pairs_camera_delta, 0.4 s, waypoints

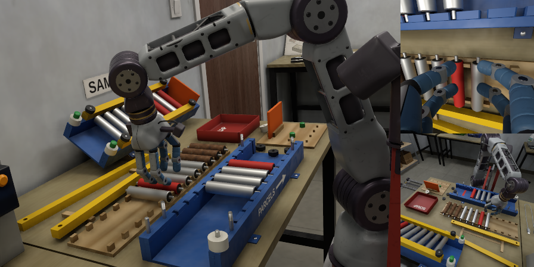R -81 90 918, 24 82 51, -41 57 -72, 28, tips 19 -22 146, 18 22 146, -18 22 147, -18 -22 147. Camera 434, -10 -95 -30

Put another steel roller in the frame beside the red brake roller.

position x=-45 y=+10 z=+19 rotation rx=+0.3 ry=+0.3 rz=+0.5 grip=-1 index index_x=+0 index_y=+0 index_z=+0 middle middle_x=+0 middle_y=+0 middle_z=+0 ring ring_x=+0 ring_y=+0 ring_z=+0
